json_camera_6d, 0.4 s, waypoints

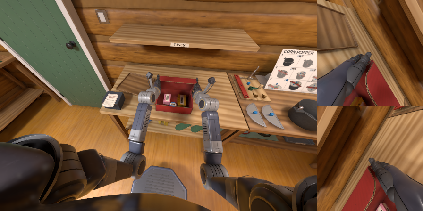R 166 -138 673, -70 -46 55, 69 -23 69, 29, tips 58 103 75, 26 141 101, 4 153 102, -18 145 98, -40 123 85. L 66 -147 686, 87 -28 41, 49 36 -79, 31, tips 58 -103 75, 27 -143 97, 4 -153 102, -17 -145 98, -40 -123 85. Base. Head 8 53. Camera 636, 0 -60 -80
{"right": {"position": [0.166, -0.138, 0.673], "rotation": [0.193, -0.858, -0.476, 0.687, -0.228, 0.690], "gripper": 0.029, "thumb": [0.058, 0.103, 0.075], "index": [0.026, 0.141, 0.101], "middle": [0.004, 0.153, 0.102], "ring": [-0.018, 0.145, 0.098], "little": [-0.040, 0.123, 0.085]}, "left": {"position": [0.066, -0.147, 0.686], "rotation": [-0.071, -0.892, -0.446, 0.491, 0.357, -0.794], "gripper": 0.031, "thumb": [0.058, -0.103, 0.075], "index": [0.027, -0.143, 0.097], "middle": [0.004, -0.153, 0.102], "ring": [-0.017, -0.145, 0.098], "little": [-0.040, -0.123, 0.085]}, "base": [0.000, 0.000, 0.000], "head": [0.139, 0.926]}

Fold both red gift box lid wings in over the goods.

{"right": {"position": [0.163, -0.088, 0.669], "rotation": [-0.083, -0.805, -0.588, 0.506, -0.542, 0.671], "gripper": 0.030, "thumb": [0.055, 0.102, 0.077], "index": [0.026, 0.143, 0.097], "middle": [0.004, 0.153, 0.102], "ring": [-0.017, 0.144, 0.097], "little": [-0.040, 0.123, 0.085]}, "left": {"position": [0.057, -0.099, 0.682], "rotation": [0.164, -0.780, -0.604, 0.250, 0.625, -0.739], "gripper": 0.030, "thumb": [0.054, -0.103, 0.078], "index": [0.027, -0.143, 0.097], "middle": [0.004, -0.153, 0.102], "ring": [-0.018, -0.145, 0.098], "little": [-0.040, -0.122, 0.085]}, "base": [0.000, 0.000, 0.000], "head": [0.137, 0.926]}
